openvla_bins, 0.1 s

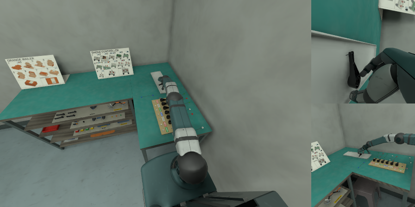R 94 -237 1153, 47 11 88, -72 -53 45, 23, tips 15 21 125, 15 73 126, 6 43 74. Base. Head -14 49. Camera 746, 0 -66 -75

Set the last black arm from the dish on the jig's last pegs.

128 128 128 128 128 128 60 128 128 128 128 128 128 128 128 128 128 128 128 128 128
